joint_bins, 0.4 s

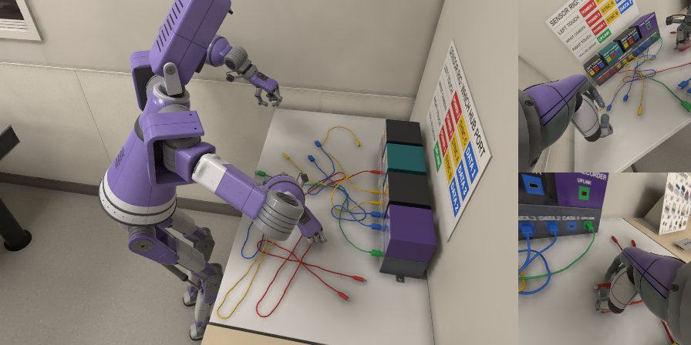R joints 103 60 -123 125 -150 90 -13, 414 -309 8, 31 6 -95, 19 -98 0, 10, tips 18 29 107, 17 65 108, 7 43 74, -10 40 66. L joints 108 81 -91 133 71 -41 22, 429 188 188, 14 -12 -98, -77 60 -19, 7, tips 17 -31 106, 18 -63 108, 6 -43 74, -10 -40 66. Torso joints 465. Base. Camera 23 -1000 1041, 20 69 -69, 95 -31 -3

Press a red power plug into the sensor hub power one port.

123 125 127 122 125 125 131 27 128 128 128 128 128 128 128 128 128 128 128 128 128 128 128 128 128 128 128 19 128 128 128 128 128 128 128 128 128 128 128 128 128 128 128 128
